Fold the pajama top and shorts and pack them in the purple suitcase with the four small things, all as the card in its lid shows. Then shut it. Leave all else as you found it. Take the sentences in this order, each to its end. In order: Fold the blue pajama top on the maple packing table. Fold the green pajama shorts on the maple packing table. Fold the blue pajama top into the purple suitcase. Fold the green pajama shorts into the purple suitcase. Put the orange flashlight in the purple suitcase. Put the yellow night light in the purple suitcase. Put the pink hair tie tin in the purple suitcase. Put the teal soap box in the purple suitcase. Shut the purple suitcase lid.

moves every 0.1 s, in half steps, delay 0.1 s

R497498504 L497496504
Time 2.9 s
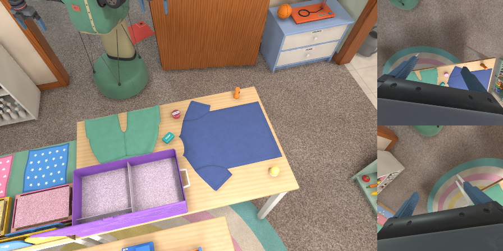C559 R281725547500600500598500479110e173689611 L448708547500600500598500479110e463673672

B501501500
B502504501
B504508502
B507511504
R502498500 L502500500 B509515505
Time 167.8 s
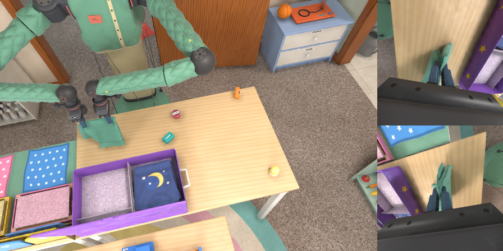C559 R353780424504598479481521596008e227725458 L385780430505598479519479404008e505703457

R507442469492500499500e510480485 L507440467492500499500
R507442467492500497500 L507442467492500499500
R507440467492500497500 L507440467492500497500
R507440467492500499500 L507442467492500497500
R505444466492500499500 L507442467492500499500
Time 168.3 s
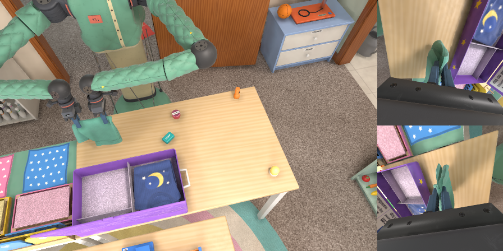C559 R354764414506596473482528594008e228719455 L386764419506596473518472406008e506693457

R506444464492500499500 L508444465492500499500
R506444464492500499500e512480485 L506444464492500499500e494468497
R505446466492500499500e514482485 L505448468492500499500
R504466480494500499500e509492491 L504464480
R502486496e507498495
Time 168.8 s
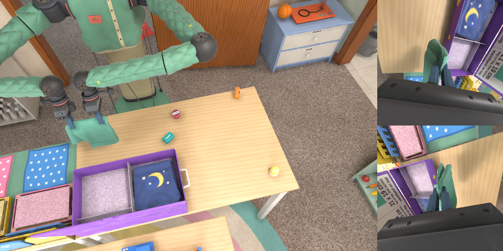C559 R355750404507594467482534592008e230713452 L387750410507594467518466408008e506684457

hold
hold
hold
hold
hold
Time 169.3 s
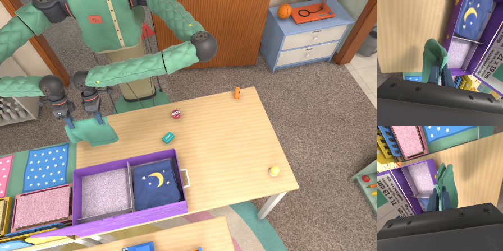C559 R355750404507594466482534592008e230713451 L387750409507594467518466408008e506683457

hold
hold
hold
hold
hold
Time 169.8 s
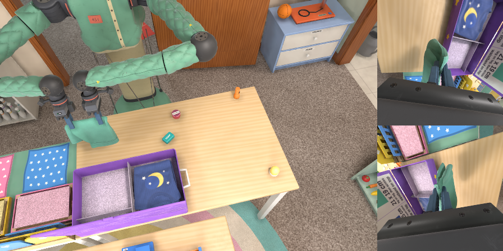C559 R355750404507594466482534592008e230713451 L387750409507594467518466408008e506683457

hold
hold
hold
hold
hold
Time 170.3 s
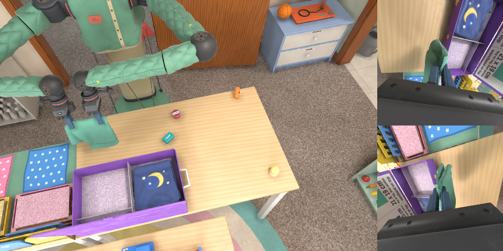C559 R355750404507594466482534592008e230713451 L387750409507594467518466408008e506683457

hold
hold
hold
hold
hold
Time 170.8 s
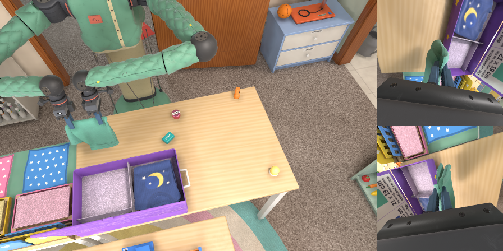C559 R355750404507594466482534592008e230713451 L387750409507594467518466408008e506683457

hold
hold
hold
hold
hold
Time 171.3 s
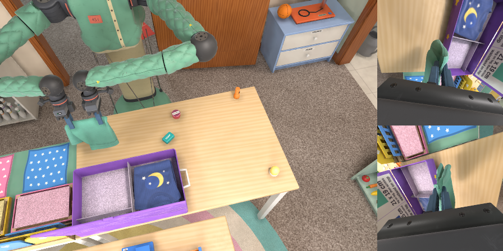C559 R355750404507594466482534592008e230713451 L387750409507594467518466408008e506683457

hold
hold
hold
hold
hold
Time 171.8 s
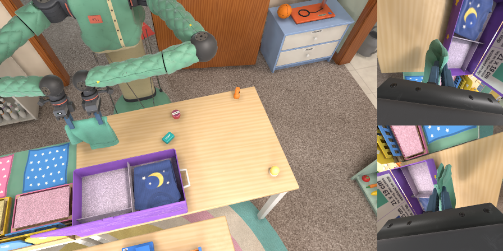C559 R355750404507594466482534592008e230713451 L387750409507594467518466408008e506683457

hold
hold
hold
hold
R502496498 L502494498
